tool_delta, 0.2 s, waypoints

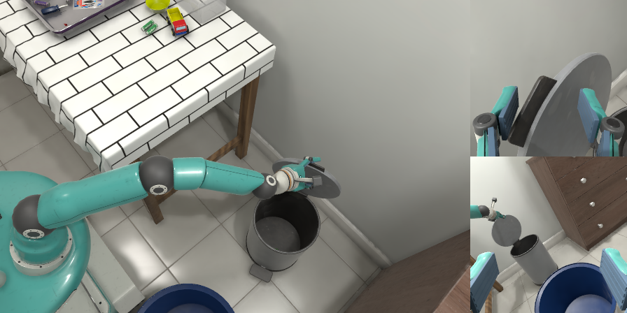R -367 870 -227, 94 7 34, 28 42 -86, 96. L 301 996 481, 77 47 43, 9 59 -80, 60. Camera 1600, 4 88 47, 100 -5 0

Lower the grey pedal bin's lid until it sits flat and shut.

R500500500 L495532470499500517500
